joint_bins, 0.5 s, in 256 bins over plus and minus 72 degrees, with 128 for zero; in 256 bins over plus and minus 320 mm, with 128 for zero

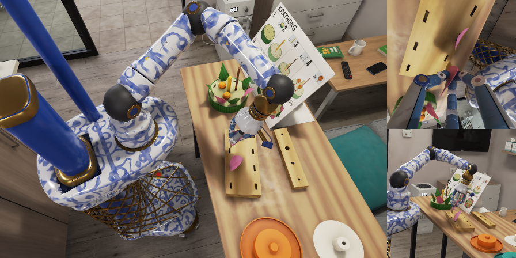R joints -19 65 -87 108 51 91 126, 341 -208 112, -29 17 -94, -80 49 34, 3, tips 0 -12 147, 7 5 145, -6 5 146. Torso joints 571. Base. Camera 55 -512 795, 23 49 -84, 88 -48 -4

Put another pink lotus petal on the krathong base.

100 111 105 127 125 132 122 0 128 128 128 128 128 128 128 128 128 128 128 128 128
